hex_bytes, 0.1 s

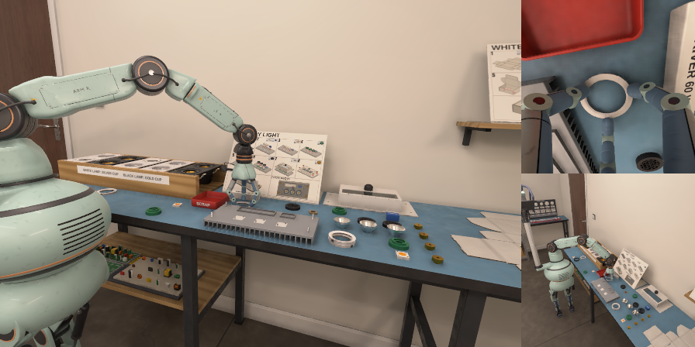R -55 329 972, 0 100 0, 85 0 52, 56, tips 0 -36 146, 32 18 146, -31 17 146. Base. Camera 1150, 1 22 98, 100 -3 0

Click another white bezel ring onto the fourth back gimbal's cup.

8018007617FE7FF7D8B60800800800800800800800800800800800800
